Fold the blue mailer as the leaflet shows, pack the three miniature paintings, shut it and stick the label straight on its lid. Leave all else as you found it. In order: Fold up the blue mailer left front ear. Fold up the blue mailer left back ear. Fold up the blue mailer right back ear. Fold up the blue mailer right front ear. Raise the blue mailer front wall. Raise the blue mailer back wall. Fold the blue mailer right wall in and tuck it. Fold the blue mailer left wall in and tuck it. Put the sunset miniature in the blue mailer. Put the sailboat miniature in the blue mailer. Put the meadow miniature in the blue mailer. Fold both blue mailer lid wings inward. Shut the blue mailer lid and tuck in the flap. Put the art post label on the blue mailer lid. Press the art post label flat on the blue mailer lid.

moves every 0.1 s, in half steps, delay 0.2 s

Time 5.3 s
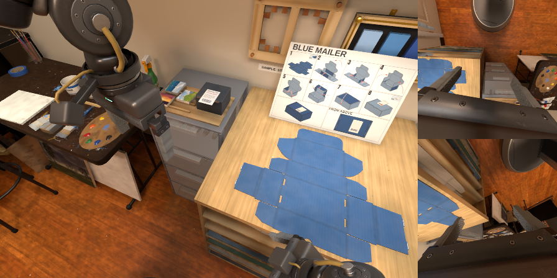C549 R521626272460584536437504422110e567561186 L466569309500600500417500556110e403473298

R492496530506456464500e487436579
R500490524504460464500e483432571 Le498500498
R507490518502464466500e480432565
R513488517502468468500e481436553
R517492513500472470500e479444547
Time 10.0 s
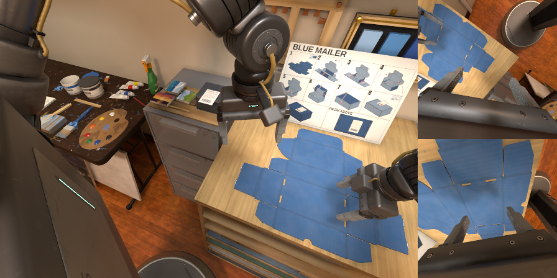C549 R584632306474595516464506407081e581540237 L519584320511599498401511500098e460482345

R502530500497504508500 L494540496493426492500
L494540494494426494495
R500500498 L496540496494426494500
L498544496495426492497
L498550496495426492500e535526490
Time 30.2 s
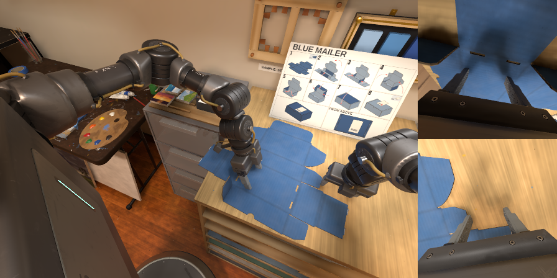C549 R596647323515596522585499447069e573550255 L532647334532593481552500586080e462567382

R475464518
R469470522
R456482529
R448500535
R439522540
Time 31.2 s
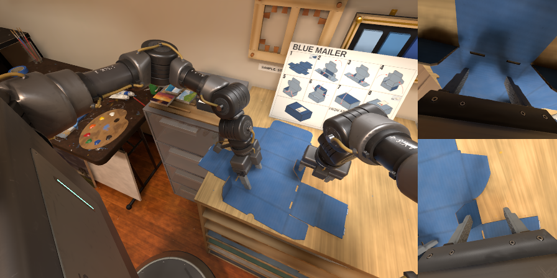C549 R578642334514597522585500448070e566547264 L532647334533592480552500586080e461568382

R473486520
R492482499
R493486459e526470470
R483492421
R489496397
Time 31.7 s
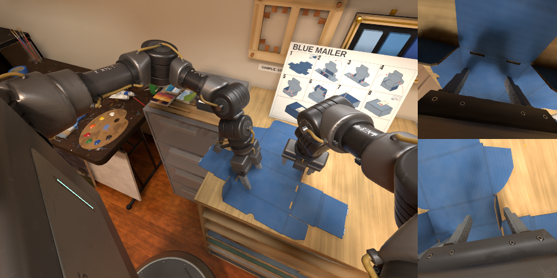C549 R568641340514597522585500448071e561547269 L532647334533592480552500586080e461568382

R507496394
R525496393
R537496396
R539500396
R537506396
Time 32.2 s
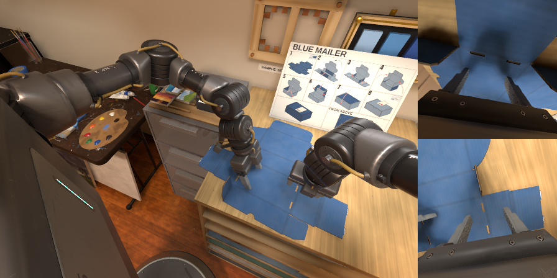C549 R567639317514596523585500448071e574541251 L532647334533592480552500586080e461567382

R529512398e534496406
R522520401e528504414
R513534423e518512439
R505542448e513526461
R502530476
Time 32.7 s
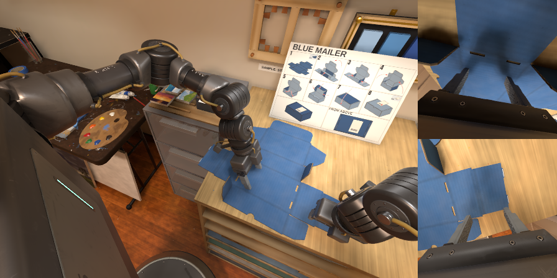C549 R575640291514596523585500448071e584540228 L532647334533592480552500586080e461567382

hold
hold
hold
hold
hold
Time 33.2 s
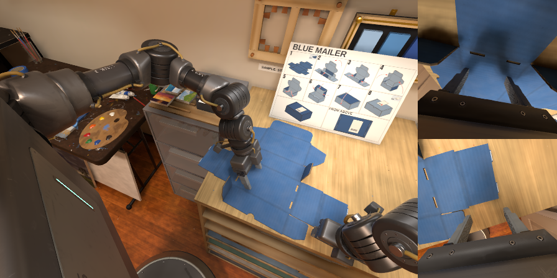C549 R575646284514597522585500448071e586543222 L532647334533592480552500586080e461567382

R504504504
hold
R504502504
hold
hold
R502502500
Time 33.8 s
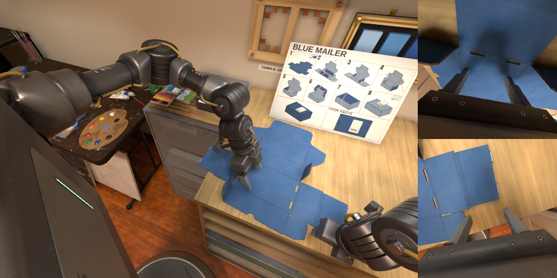C549 R575646284514597522585500448071e586543223 L532647334533592480552500586080e461567382

R502508500
R502520502
R496522506
R485514511
R483506513
R487504511
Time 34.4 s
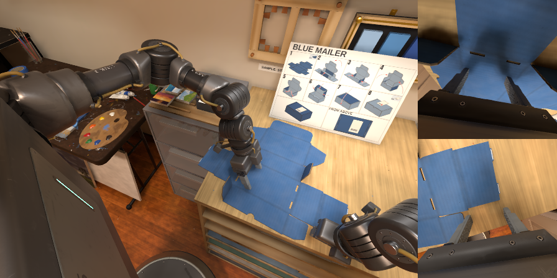C549 R575648285514596522585500448069e586545223 L532647334533592480552500586080e461567382

R493502508
R498498504
R496490506
R496480506
R492472507
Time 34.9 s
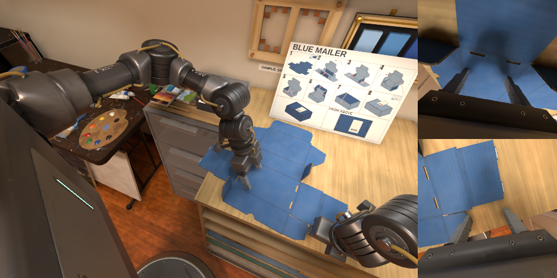C549 R573648286514597522585499448070e585545225 L532647334533593481552500586080e461567382

R487466511
R481464515
R473464520
R464474526
R454490531e485488543
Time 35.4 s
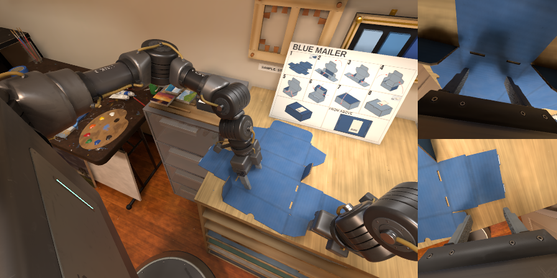C549 R571640287514597522585499448069e585540226 L532647334533593481552500586080e461567382

R443510538e480500561
R439526542
R437532540
R437532538
R442520536
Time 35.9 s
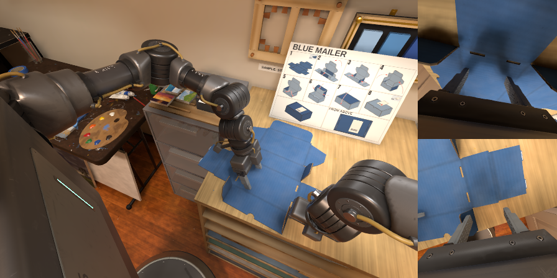C549 R558640295514597522585500448070e581538237 L532647334533592480552500586080e461567382

R446504537
R460492526
R483484511
R514486493500498500485
R541494479
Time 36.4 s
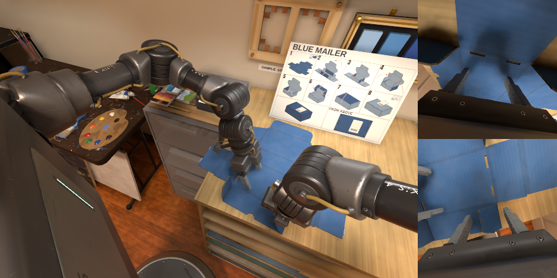C549 R545642303514597522585500448071e574542252 L532647334533592480552500586080e461567382

R544504477e521494461
R527504486e512496477
R508502497
hold
hold
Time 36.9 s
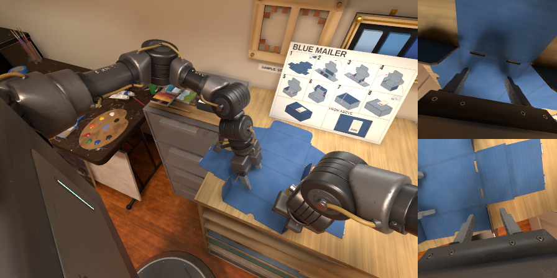C549 R552641299514596522586500449056e577540246 L532647334533593480552500586080e461567382

hold
hold
R500506496512500493480 L500502500
R497508490525500486500 L497486492502500502503
R491510483531500482500 L489482457505500508500e533474482
R489506485533500482460 L479484420507500512503
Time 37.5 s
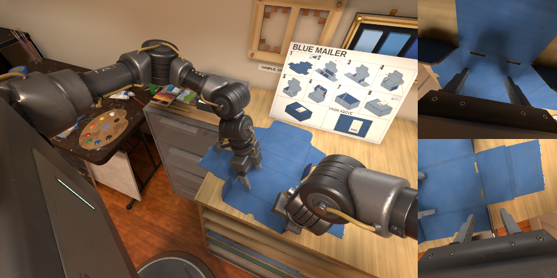C549 R552642298517595527586500449055e577540245 L532647334532593480552500585080e462567382

R493506490533500480464 L474490402509500515500
R498506494533500480500 L476496410509498515500
R498506502535500480500 L484510435507500510500
R500510502533500480500 L489522459503500508500
R502514502521502487500 L495528482
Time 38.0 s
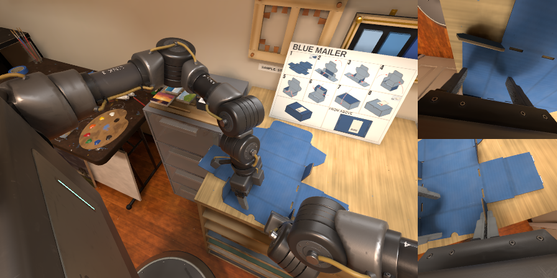C549 R550642296531579552586500449003e579549242 L527644315523596487551500586086e474563373

R502516500508502495500 L500528494500500502500
L500520500
R498510500498500500500
R498508502485498509500
R500502504471498516500
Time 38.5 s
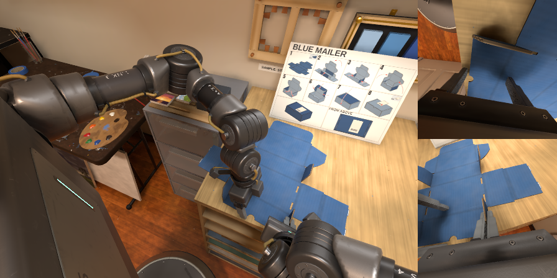C549 R551642296538569562585500448003e582560237 L526648312522597489551498586086e479565368

R503498508460500524500
R505494510460500524500
R507494510464500524500
R507492512465500522500
R509492513465500522500e487462519
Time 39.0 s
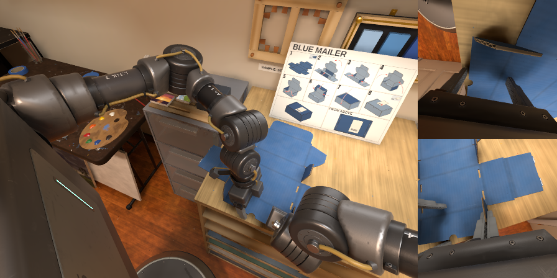C549 R551641297526587542586499448003e579547243 L526648312522597490551497586086e479565368

R509492515465500522500e484466523 L500512500494500504487
R509492517465502522500
R509494517465502522500 L500512498496500504476
R509494517465502522500 L500512498
R509496517467502520500 L504510506494502504487
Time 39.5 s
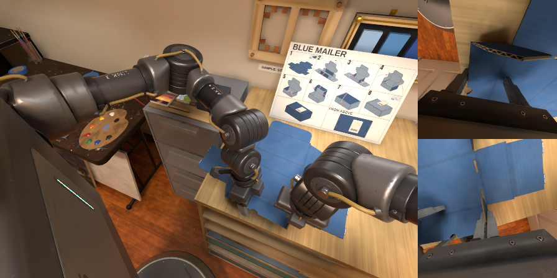C549 R552640299508599513586499449003e576539247 L527648312522597490551497586069e479565368

R509498517467502520500 L505510510
R509498517465502520500 L509512515496500502492
R509500517463500522500 L509510517496500502500
R509500515467500520538 L509512517
R505500510479500513500 L509512515
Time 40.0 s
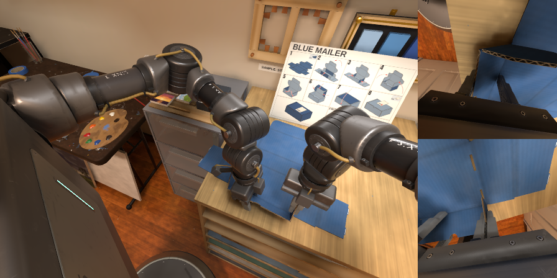C549 R554639302490598483586500449003e569539259 L527648314521597490551498586044e478565368

R502498506490500505540 L507512512498500500481
R504486506498500502540
R509472511502500498531 L502512502498500502490
R511456517513500491500 L502512502498500502490
R511450517523500485500 L504512506496500502490
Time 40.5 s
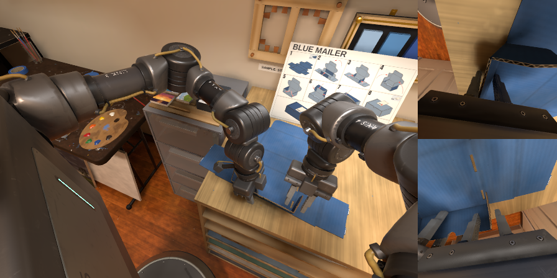C549 R555637305482594471586500448041e559542271 L529648316522597489551498586024e477565369

R509462513521500489500 L503512508496500502491
L505512508496500504493
L504514506496500504495
R502502502 L502518504
hold
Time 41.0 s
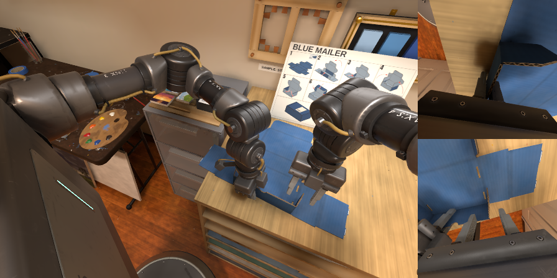C549 R557628307489598482586500449051e564534264 L530648318521597489551498586003e477565370

L500518500498500500500
hold
R502502502
hold
R507502510500516498505
R520504527502542494500
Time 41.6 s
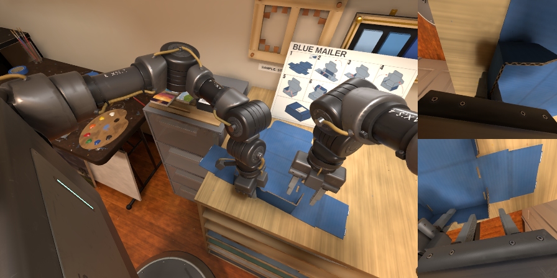C549 R557628307489598482586500449051e564534264 L530648318521597489551499586003e477565370

R529508540503562490509
R533508544503570490500
R531508546503572490505
R531508544503572490500
R531508544503570488505e480514523
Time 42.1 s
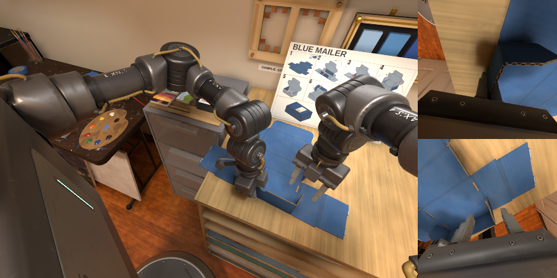C549 R562629314489599487562497422060e563538266 L530648318521597489551499586003e477565370

R533508544503570488500e479506523
R533506546503570490504
R533506544503570490500
R531510542503570490505
R529514540503570488500
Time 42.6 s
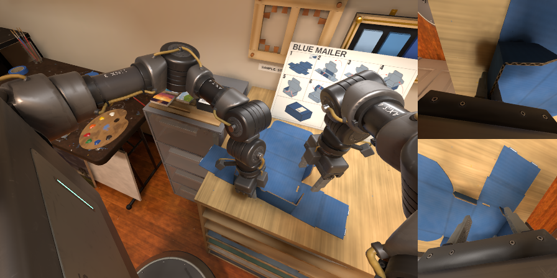C549 R569631325493600495505496400074e559542271 L530648318521597489551499586003e477565370

R526526536503564490500
R522546529500546494500e445550541
R517560523500528496500
R511562515
R504552500502502498503
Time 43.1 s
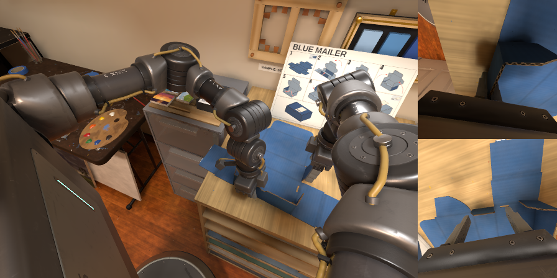C549 R575636334499600499452499412079e548552280 L530648318521597489551499586003e477565370

R497530490
R495508486500500500500
R493492486
R491486487
R491484485498500502500 L502518502498500502500
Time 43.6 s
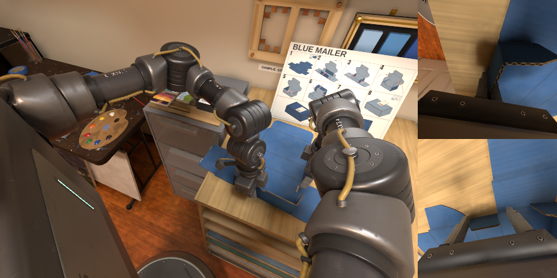C549 R576645333500600500447500415082e548559281 L530648318521597489551499586003e477565370

R491484481494500504500
R489484479492500507500
R487484479490500507497
R487484477488500507500 L504518506500498502490
R486484475488500507500e498478502
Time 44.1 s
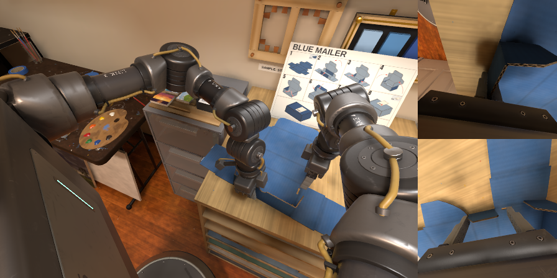C549 R574641331499600498447498415083e553554277 L530648318521597488552500585004e477565370

R486486473e517472487 Le500506496
R490482475496500504500e525468478
R489480477494498504500e513470487
R485484477492500505500e511472491 L500518502
R483486477494500506500e513472485
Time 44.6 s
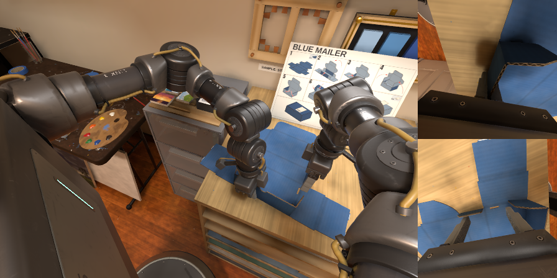C549 R571636325496600493447491415080e555548275 L530648318521597488553499585003e477564370

R484490473e528472472
R484496467502500498500e539474458
R484502469508500495492
R484504475512500493500
R489504483514500493477
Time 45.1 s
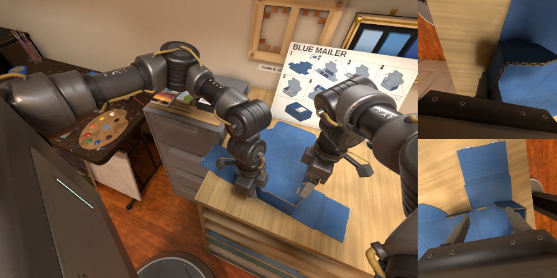C549 R566633318494599489448488416080e561541269 L530648318521597488553499585003e477564370

R495504490512500495500
R500510496508500497494
R502518498 L500518502498496502500
R504520500
hold
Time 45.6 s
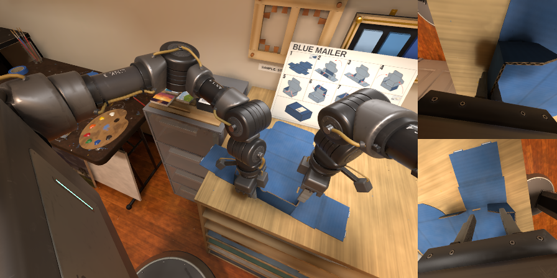C549 R563632314500600500447499415053e569539259 L530648318521597488553499585003e477564370

hold
R502504500
R504490502500496498503
R511484511502474496500
R521480523504448496505
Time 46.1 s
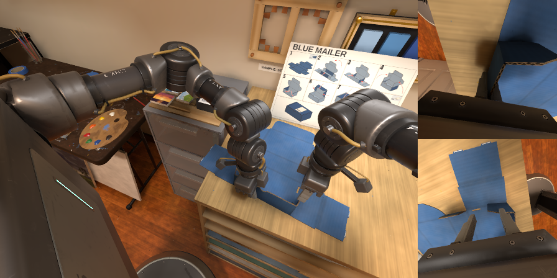C549 R563632314499600499447499415053e569539259 L530648318521597488553499585003e477564370

R524484528504434496500
R526488530502432496500
R526490530502430496500e481476517
R524490530502432496500e479476519
R526494532500432498500
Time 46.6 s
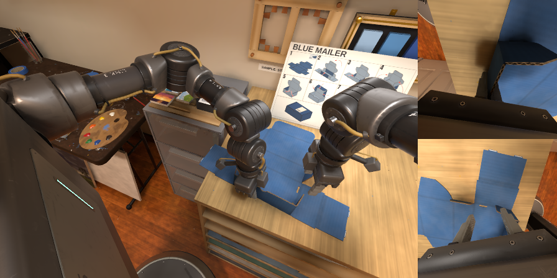C549 R568628319502600502491502400058e567535261 L530648318521597488553499585003e477564370

R528498534498432500503
R530504538498430500500e472514536
R529506540496430500500e469532540
R528512538496430502500e463546548
R528516536496434502500e451554553
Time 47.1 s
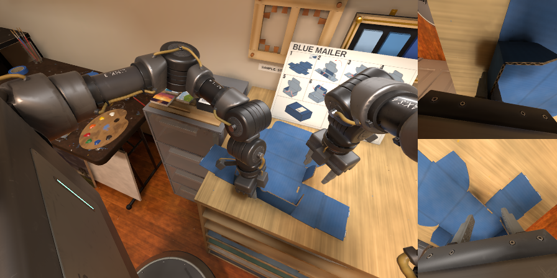C549 R574627327502600503548502412061e560532267 L530648318521597488553499585003e477564370

R522534533496444500500e449562553
R512550531498456500496
R484556535498474500500
R457550539
R441536542500498498496
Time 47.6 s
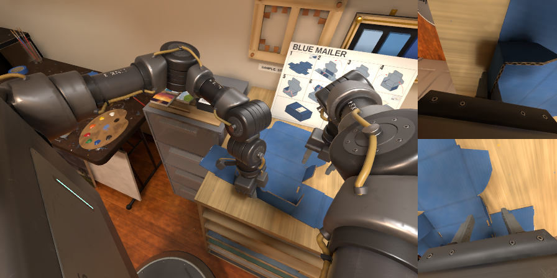C549 R578634335500600500583500444060e549546280 L530648318521597488552499585003e477564370

R448520537
R468508524500500500496
R493504508
R529506486500502500496
R554508467
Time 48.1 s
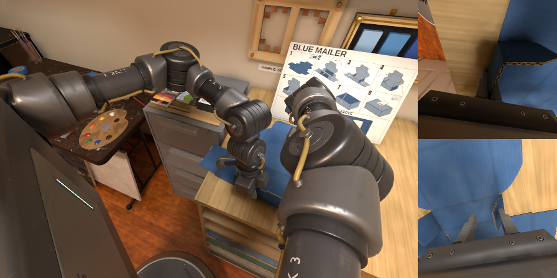C549 R567640343500600499584499446049e538554287 L530648318521597488552499585003e477564370

R554508467500500500496
R537506478
R519504491500500500496
hold
R502502500500500500496
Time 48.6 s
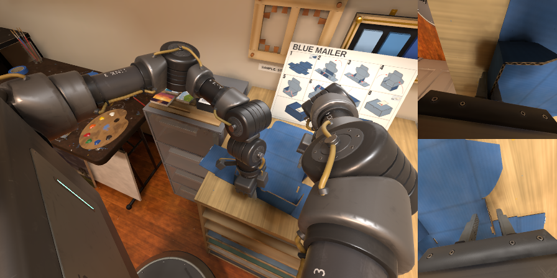C549 R576641337500600500584499446037e544554283 L530648318521597488552499585003e477564370

hold
R502502502500500502496
hold
R502502502500500500496
hold
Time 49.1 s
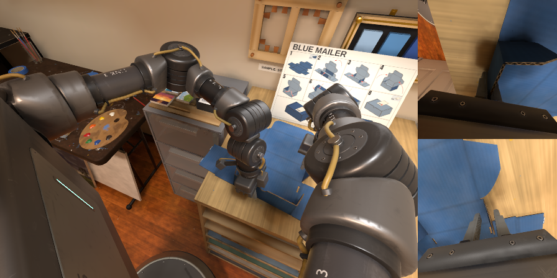C549 R577641337500600500584500446029e545554283 L530648318521597488552499585003e477564370

R502502500500500500496
hold
R502502502500500500496
hold
R502502502500500500496
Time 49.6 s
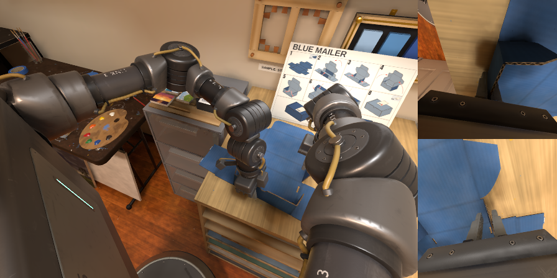C549 R577641337500600500584500446017e545554282 L530648318521597488552499585003e477564370

hold
R502502500500500500497
hold
R502502500500500500497
hold
